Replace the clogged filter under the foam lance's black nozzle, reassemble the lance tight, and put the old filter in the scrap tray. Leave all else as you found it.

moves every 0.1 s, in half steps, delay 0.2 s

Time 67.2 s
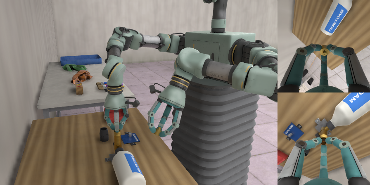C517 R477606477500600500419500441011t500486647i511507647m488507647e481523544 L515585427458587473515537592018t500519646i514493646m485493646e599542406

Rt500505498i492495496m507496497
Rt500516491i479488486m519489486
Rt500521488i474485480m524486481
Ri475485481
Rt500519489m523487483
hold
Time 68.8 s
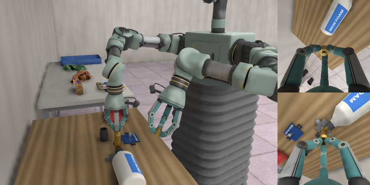C517 R477607477500600500419500441007t500488646i510506646m490505646e481523544 L515585427458587473515536592018t500518645i514492646m484495646e599542406

R502472504t500520488i474485480m524487481
R502468504t500522486i472483477m527485478
R502458506t500525484i469482474m530483475
R502450512t500524485i470482475m528484476
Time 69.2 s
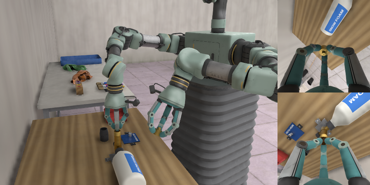C517 R477604477500600500419500441007t500488646i510506646m490505646e482521545 L515585427458587473515537592018t500517645i515492646m484494646e599542406

R497448526500504502500t500518489i476486482m522487483
R495452548498510504500 Lt500478488i475516482m527514482
R492462580498518508500
R489468610496526510500i476485482
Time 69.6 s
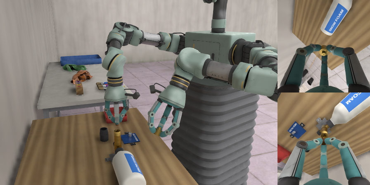C517 R477596479500600500419500442007t500488646i510506646m490505646e481515548 L515585427458587473515536592018t500517645i515492646m484494646e599542406

R486472630496530510500
R486472638494532510500
R486472638494532510500 Lm527513482
R488472638494532512500
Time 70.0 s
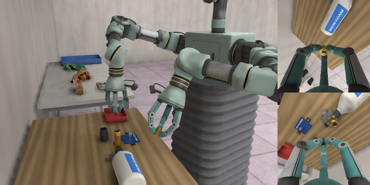C517 R474591496494600498411494454007t500488646i510505646m490505646e476508568 L515585427458587473515536592018t500517645i515492646m485493646e599542406

R488472638496532512500t500520489i474485481m524487482
R488472638496532512500t500518489i476486482m523488483
R486472638496532512500
R486472636496532512500
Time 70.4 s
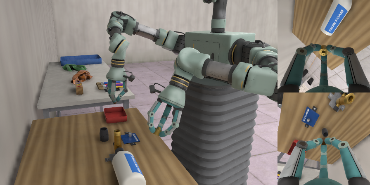C517 R472587519487599496405486472007t500488646i510506646m490506646e476504591 L515585427458587473515537592018t500517645i515492646m485492646e599542406

R486472636496532510500
R488472636496532510500t500520489i474484481m524486482e532528639
R488474636496532510500t500522487i472483477m527485479e534554643
R488474636496532512500t500524484i469481473m529483475e542564641
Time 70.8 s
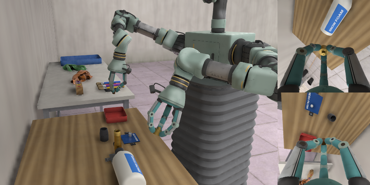C517 R469582542479598496403479490007t500488645i510506646m490506646e481504615 L515585427458587473515537592018t500517645i516493646m486492646e599542406

R486474636496534512500t500526483i468481471m530482473e552566635
R486478634496534514500e561566624
R489492622496534512500i468481472e559572606 Lt500479489i473515482
R491510604496532512500e552578585
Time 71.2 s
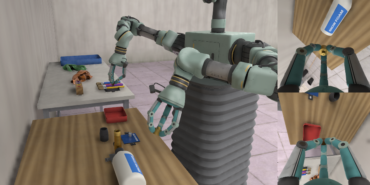C517 R466578568472596497405472512007t500488645i510505646m490505645e489516639 L515585428458587472515537592018t500517645i516493646m486492646e599542406

R494542582498522508500e542574563
R494574564t500523485i470482475m528484476
R497604540502504502500t500518490i476486483m522487484 Li472515481m527514482
R499622522
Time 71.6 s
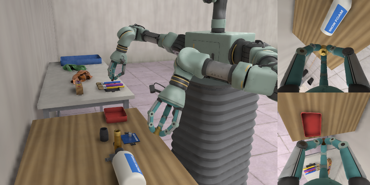C517 R464581582466594499409468526007t500488645i510505646m490505645e498529653 L515585428458587472515537592018t500517645i516492647m486492646e599542406

R502628508
R504628502t500521487i473484478m525486480e482530486 Le498500502
R504618500t500524485i470482475m528484477
R506604498t500526483i468481472m530483474
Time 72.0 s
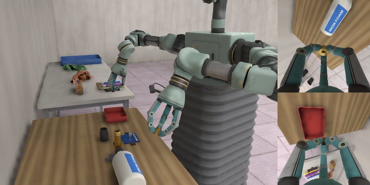C517 R463602586466594500409467527007t500488646i510505646m490505646e498535653 L515585428458587472515537592018t500517645i515492647m486492646e599542407

R504580498
R504560500
R502534500t500523485i470482475m528484477
Rt501518490i476485483m522487484
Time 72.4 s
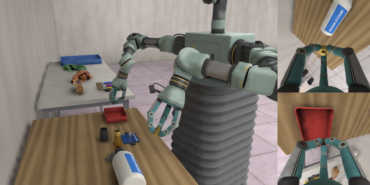C517 R464619586466594500409467527007t500488645i510505646m491506645e495538650 L515585428458587472515537592018t500517645i515492647m486492646e599542406

R502502500i476485482
Lt500480489i472514481m527514481
hold
hold
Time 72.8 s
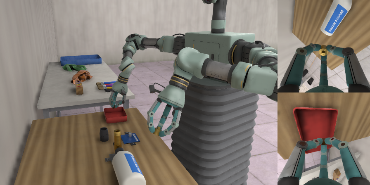C517 R464623586466594500409467527007t500488646i510505646m490506646e494539650 L515585428458587472515537592018t500517645i515492647m486492646e599542406

hold
hold
R504496498
R504496496
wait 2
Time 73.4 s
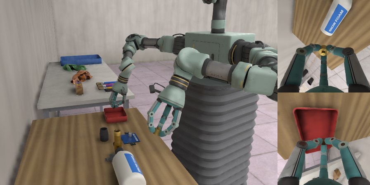C517 R464623586466594500409467527007t500488646i510505646m490505646e494539649 L515585427458587472515537592018t500517645i515492647m486492646e599542406

hold
R502498500
hold
R502500500
R502516500 Li471514480m528513481
R502536500
R504552500
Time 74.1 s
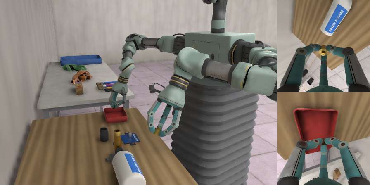C517 R464623585466594500409467527007t500488646i510505646m490505646e494539649 L515585428458587472515537592018t500517645i515492647m486492646e599542406

R502554500
R502546500e488524484
R502534500
R504520500
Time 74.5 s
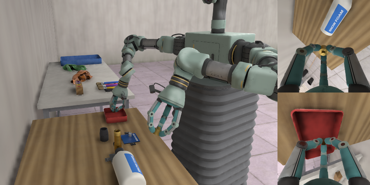C517 R464633585466594500409467527007t500488646i510505646m490505646e491542646 L515585427458587472515537592018t500517645i515492647m486492646e599542406

hold
hold
Lt500481490
hold
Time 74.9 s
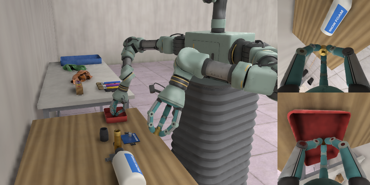C517 R464635585466594500409467527007t500488646i510505646m490505646e491544645 L515585427458587472515537592018t500517645i515492647m486492646e599541406

hold
Rt500510495i487493492m511493493
Rt500499500i499500500m501500500
R502496500498502500500t500499500i501501500m499501500
Rt500497500i502501500m498501500
Rt500497499i503501499m497502499
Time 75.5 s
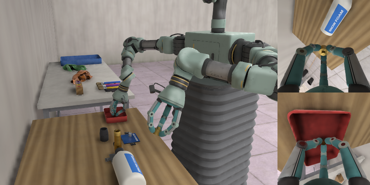C517 R464635585466594500409467527011t500486646i512506647m489506646e491543645 L515585427458587472515537592018t500517645i515492647m486492646e599541406

R502494502500498500500t500494500i507504500m494503500
R502472502
R502444500i504503500
R504414496m498501501 Li470513479
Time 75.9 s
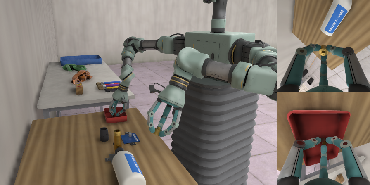C517 R464635586466594499409468527022t500480646i517509647m484509646e492543646 L515585427458587472515537592018t500517645i515492647m486492646e599541406

R506398490m499501500
R513406476502496498500
R519428459504490496500
R528458431506478490500 Lm529512480
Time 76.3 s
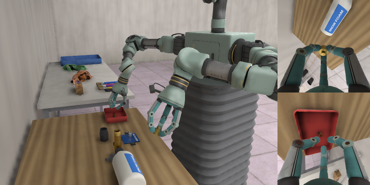C517 R464620584466594499409468526025t500479646i518510647m482510646e495540650 L515585428458587472515537592018t500517645i515491647m486492646e599541406

R537480405506468484500
R543494385507460480500e423478392
R550500373507458480500
R552502367507456480500
